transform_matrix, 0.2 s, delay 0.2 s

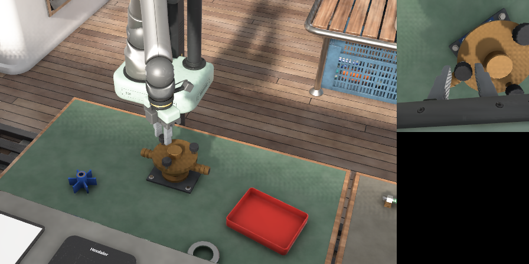R 441 259 114, 0 0 -100, 48 88 0, 35. Camera 1408 740 1081, -70 -27 -66, -37 93 1
matrix: -0.876 0.483 -0.003 0.441 0.483 0.876 0.003 0.259 0.004 0.001 -1.000 0.114; gripper: 0.035

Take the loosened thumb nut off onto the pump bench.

matrix: -0.182 0.983 -0.003 0.441 0.983 0.182 0.001 0.259 0.002 -0.003 -1.000 0.114
